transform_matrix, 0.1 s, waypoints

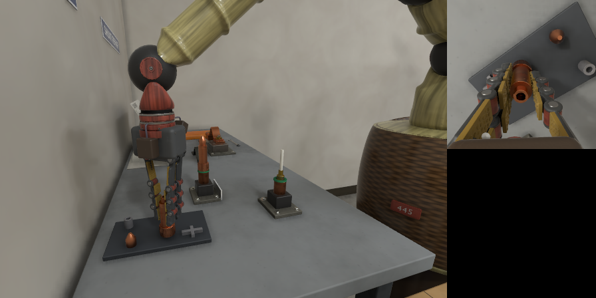R 730 -237 69, 0 1 -100, 64 -77 -1, 23. Base. Camera 843 177 311, -51 -82 -26, -85 53 -1
matrix: 0.768 0.641 -0.005 0.730 0.641 -0.768 0.006 -0.237 0.000 -0.007 -1.000 0.069; gripper: 0.023
base: 0.000 0.000 0.000

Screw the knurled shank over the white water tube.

matrix: 0.639 0.769 -0.007 0.711 0.769 -0.639 0.006 -0.235 0.000 -0.009 -1.000 0.124; gripper: 0.000
base: 0.001 -0.001 0.000
